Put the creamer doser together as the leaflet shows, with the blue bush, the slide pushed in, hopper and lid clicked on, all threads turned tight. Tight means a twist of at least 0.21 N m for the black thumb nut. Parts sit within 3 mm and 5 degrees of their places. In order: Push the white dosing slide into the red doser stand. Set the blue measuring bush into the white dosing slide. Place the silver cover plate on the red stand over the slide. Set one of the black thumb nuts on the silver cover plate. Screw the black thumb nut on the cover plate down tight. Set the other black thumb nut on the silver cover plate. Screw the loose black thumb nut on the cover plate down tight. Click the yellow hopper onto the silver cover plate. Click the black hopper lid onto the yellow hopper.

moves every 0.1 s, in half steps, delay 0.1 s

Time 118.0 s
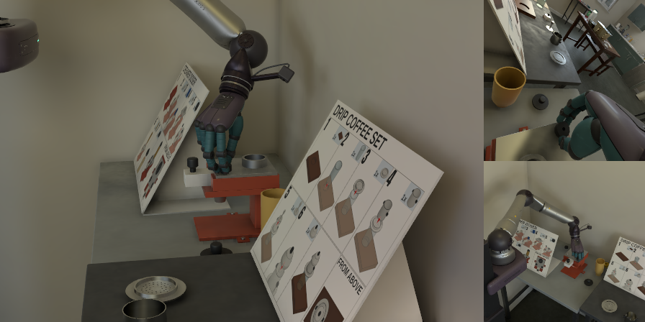C515 R492594594501600500439500421017t505530623i524560624m506564626r490540561l479540555e447495664

R498498498500560502500t520535484r500501497l500501498
hold
Rt524534485i496484494l500501498
Rr500501499
Rt525535484l500501499
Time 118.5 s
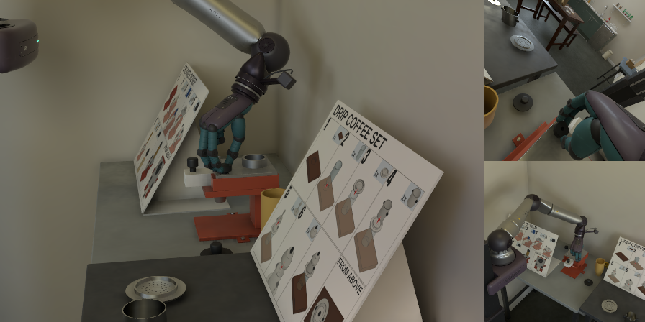C515 R492594594499600499413499450015t503532622i524560625m508562625r490541557l478541552e452499655

Rt526535483i497483493m497481490r499501499
R500498498502510498500
R500498498502526498500
R499496496500540498500i495482492r500501499
R499498494500548500500
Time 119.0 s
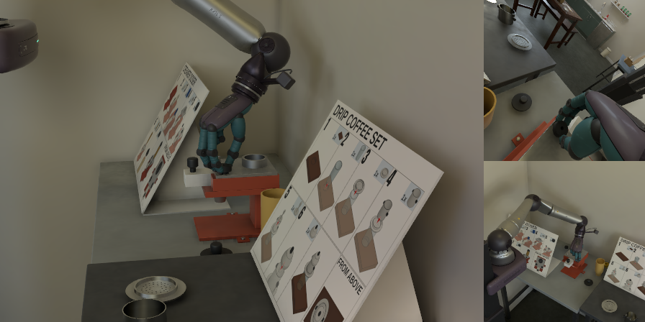C515 R492594594500600500411500454015t505532623i526561625m508562625r490542556l478542551e452499654

R499498494500542500500
R499498494502530500500
hold
Ri495481492m497480490
R503496490t523534484i495479491m498484492
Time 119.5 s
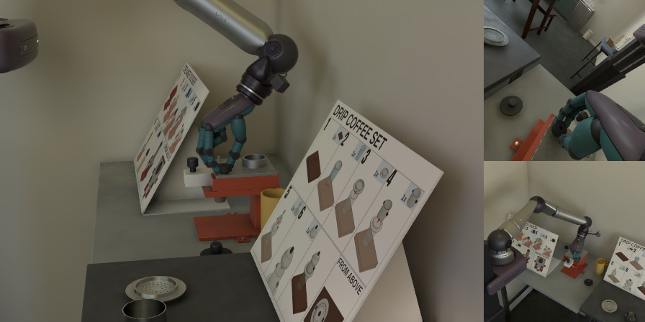C515 R491594595499600500403499476013t507532622i525562625m507559624r490543556l478542551e454501648

R503496490500502498500
Rt515526490i497483494m499490495
Rt507509498i500494498m499496498
R503496490500498498500t500499500i501501500m499501500
R503496490500492498500t501497500i500503500m500503500
